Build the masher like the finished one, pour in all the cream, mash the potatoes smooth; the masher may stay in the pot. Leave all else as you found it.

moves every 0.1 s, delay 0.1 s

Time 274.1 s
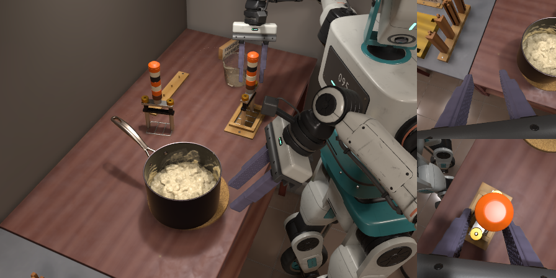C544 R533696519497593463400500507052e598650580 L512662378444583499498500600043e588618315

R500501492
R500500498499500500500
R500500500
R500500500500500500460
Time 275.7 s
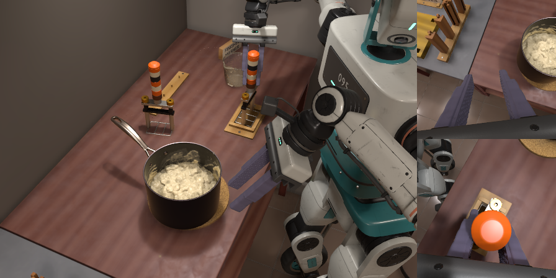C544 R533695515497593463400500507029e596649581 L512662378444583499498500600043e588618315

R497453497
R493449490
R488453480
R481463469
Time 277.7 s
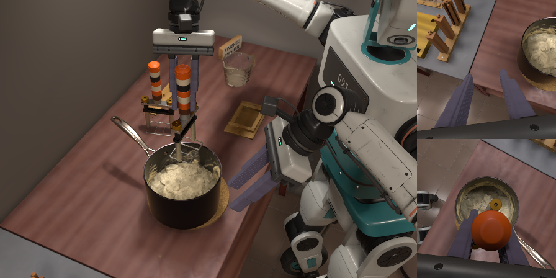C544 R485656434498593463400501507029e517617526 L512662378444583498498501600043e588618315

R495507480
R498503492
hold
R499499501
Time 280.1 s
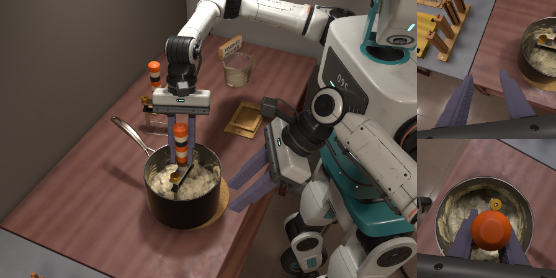C544 R484686426498593463400500506029e512631522 L512662378444583499498500600043e588618315

R509480481500496500500
R508500482500496500500
R506515485
R505528491499499500500
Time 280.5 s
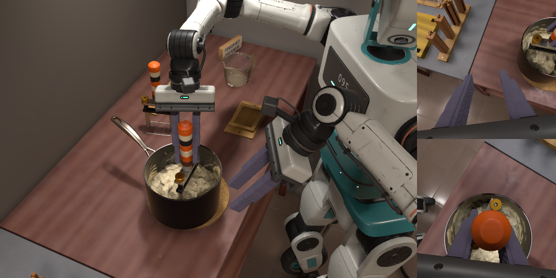C544 R487681418500593463400500502029e512627514 L512662378444583499498500600043e588618315

R503536497
R502537500
R502532500e499512502
R502513500
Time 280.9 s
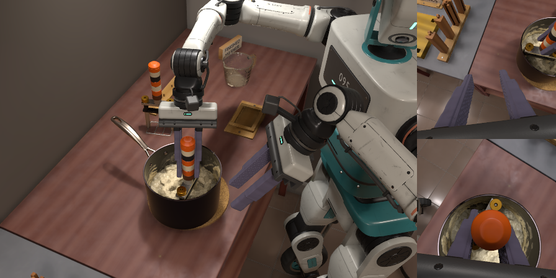C544 R488690417498593462400499501029e511632514 L512661378444583499498501600043e588618315

R502491500
R504474502500499498500
R508463504500498499500
R515465507499498500500
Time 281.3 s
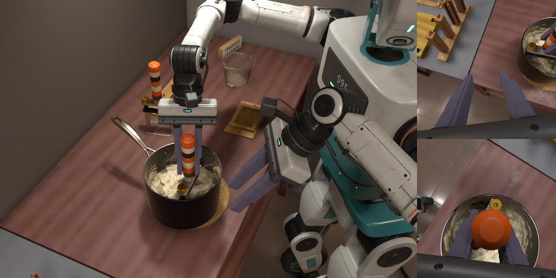C544 R488686417500593463400500500029e511629514 L512662378444583499498500600043e588618315

R518480509499497500500
R516501511499497499500
R514516509500497498500
R510529506
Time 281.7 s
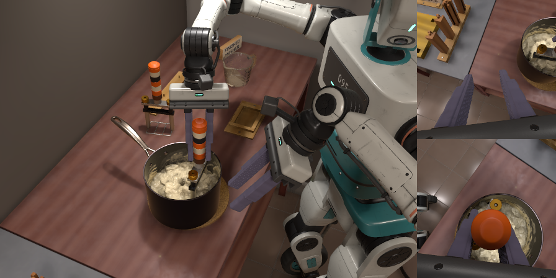C544 R495681421500593462400499496029e513626518 L512662378444583499498500600043e588618315

R506537502
R503537502
R503531502
R503511502
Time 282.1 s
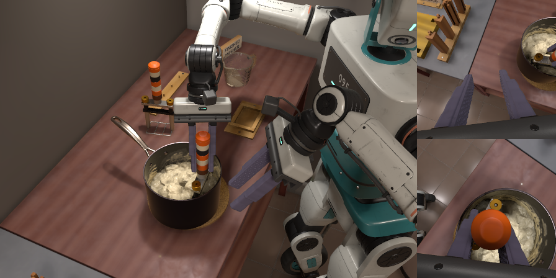C544 R496692422500592462400498495029e512631521 L512661378444583499498500600043e588618315

R502490503e501492499
R501474505501499497500
R501463509
R499467515501498498500
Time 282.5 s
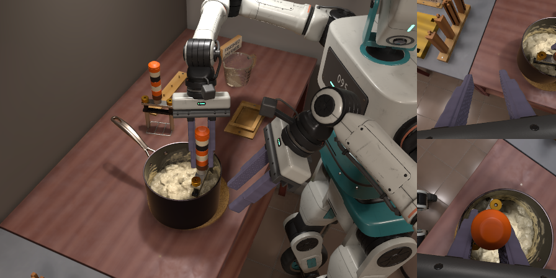C544 R496686423501592462400499494029e513629521 L512662378444583499498500600043e588618315

R495480519501497499500
R495500519500497499500
R495516516500498500500
R498530510
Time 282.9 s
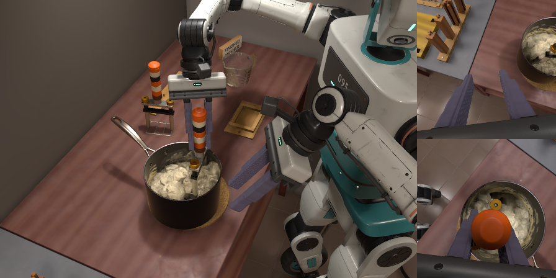C544 R494681430504592462400500490029e514627526 L512662378444583499498500600043e588618315

R499538504501499500500
R501538502
R501534503
R501526504
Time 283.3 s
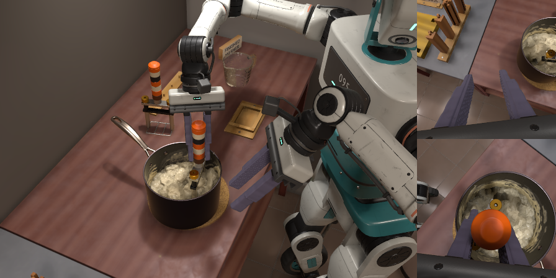C544 R494692431503592461401499489029e514634529 L512661378444583499498500600043e588618315

R501520503
hold
R501517503
hold
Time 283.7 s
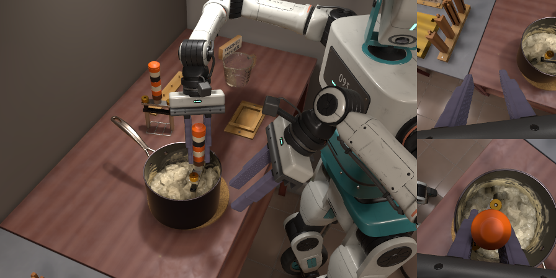C544 R494694431503592461401499489029e514635529 L512662378444583499498500600043e588618315

R501507503
R501492503e500489496
R499476503
R497462504
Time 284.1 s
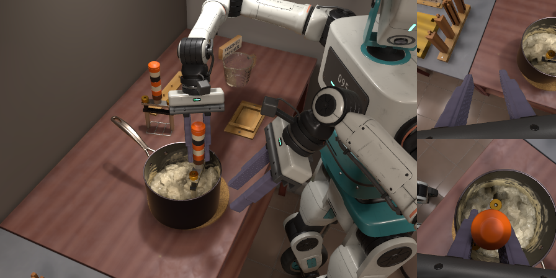C544 R494692432504592461401499489029e514634530 L512662378444583499498500600043e588618315

R494460506502499500500
R490472508501497501500
R487490509500497500500
R486507510500497500500
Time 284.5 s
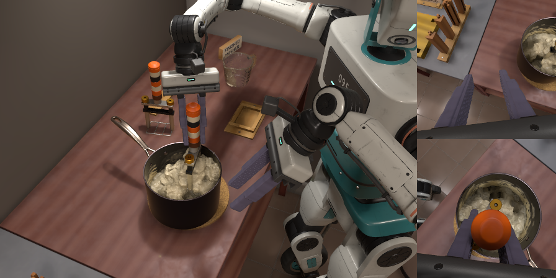C544 R490679434505593463401500486029e515628528 L512661378444583499498500600043e588618315

R490523507
R496534504
R499537502
R499534502
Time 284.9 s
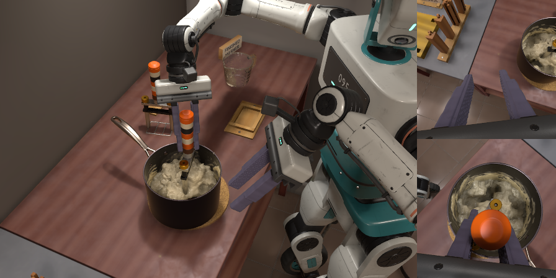C544 R487689436506592461401500484029e514633530 L512661378444583499498500600043e588618315

R500520503
R500498504
R498479504
R495465502503499500500
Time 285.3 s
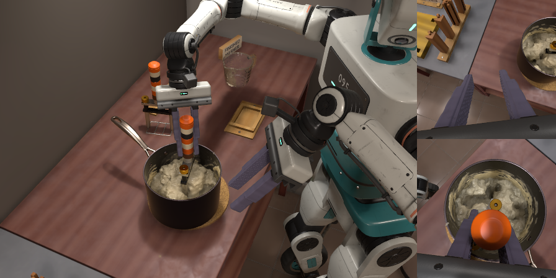C544 R487691436506592461401500484029e514635530 L512662378444583499498500600043e588618315

R491462501503498501500
R487472500502498502500
R484491500500498502500
R485509500500498501500e498502494
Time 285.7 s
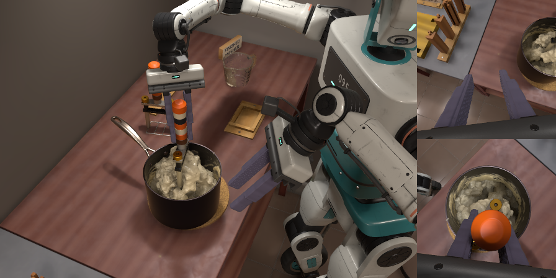C544 R484679436508593463402501482029e514630526 L512662378444583499498500600043e588618315

R489523500500498501500e498507497
R494533500
R498536501
R499536502
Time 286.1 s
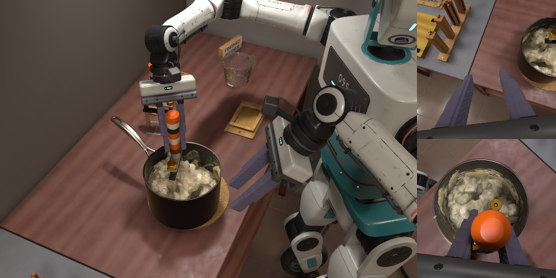C544 R479688436509592462402501480029e513633524 L512661378444583499498500600043e588618315

R499523503
R499499503
R497481501
R495467497502499501500
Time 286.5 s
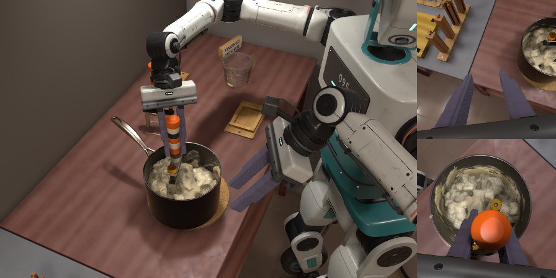C544 R479690436509592462402501480029e513636525 L512662378444583499498500600043e588618315

R491462493
R488470489500498502500
R485489488500498502500
R485508489500498502500
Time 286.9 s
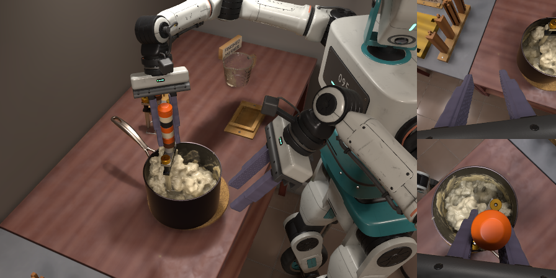C544 R475679433510593464403502477029e512630518 L512662378444583499498500600043e588618315

R489523492
R495534497499499502500
R497537499
R498536500
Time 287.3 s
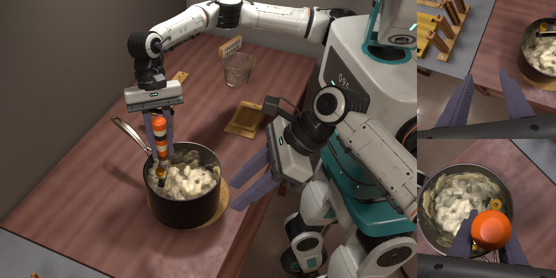C544 R472688430511593464403502475029e510634513 L512661378444583499498501600043e588618315

R497523500
R497501501
R498483499
R500468495
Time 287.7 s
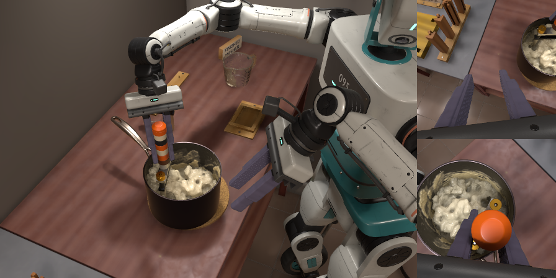C544 R472690430511592464403502475029e510636513 L512662378444583499498500600043e588618315

R503463489500499503500e502478491
R506470483499498503500e502482489
R508489482499498502500e500494490
R507506483e499503492
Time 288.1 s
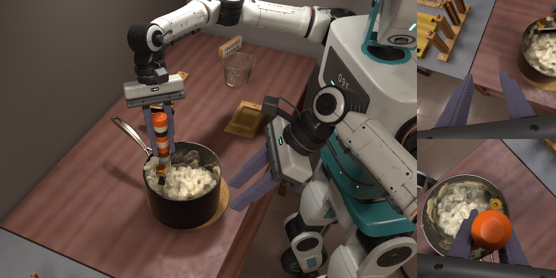C544 R474679425510593465404501473029e511630509 L512662378444583499498500600043e588618315

R505521487498499500500e498512497
R503533494e498516503
R501536499
R500535501
